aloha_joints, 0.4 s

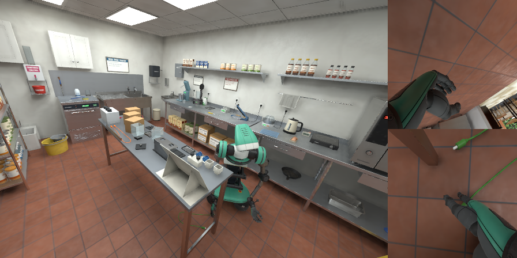R joints 31 4 -22 18 -96 20 -169, 286 -120 82, -12 81 -58, 38 -50 -78, 47, tips 69 87 87, 34 144 96, 6 155 100, -23 148 93, -50 124 82. L joints 27 26 -68 52 -63 -58 -31, 393 335 214, 87 48 7, -7 -2 100, 30, tips 15 -24 124, 21 -69 125, 4 -70 125, -12 -70 122, -28 -72 109. Torso joints 16. Base. Camera 1581 -374 1679, -92 -11 -38, -16 98 9
[0.467, 0.456, -1.181, 0.902, -1.091, -1.017, -0.543, 0.32, 0.015, -0.024, 0.124, 0.021, -0.069, 0.125, 0.004, -0.070, 0.125, -0.012, -0.070, 0.122, -0.028, -0.072, 0.109, 0.532, 0.077, -0.391, 0.319, -1.670, 0.344, -2.948, 0.49, 0.069, 0.087, 0.087, 0.034, 0.144, 0.096, 0.006, 0.155, 0.100, -0.023, 0.148, 0.093, -0.050, 0.124, 0.082, 0.016, 0.000, 0.000, 0.000]

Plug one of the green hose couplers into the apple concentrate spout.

[0.467, 0.456, -1.182, 0.902, -1.092, -1.017, -0.541, 0.32, 0.015, -0.024, 0.124, 0.021, -0.069, 0.125, 0.004, -0.070, 0.126, -0.012, -0.070, 0.122, -0.028, -0.072, 0.109, 0.530, 0.079, -0.391, 0.324, -1.670, 0.349, -2.945, 0.51, 0.069, 0.087, 0.087, 0.035, 0.146, 0.093, 0.005, 0.158, 0.094, -0.023, 0.148, 0.093, -0.049, 0.123, 0.082, 0.016, -0.009, 0.003, 0.009]
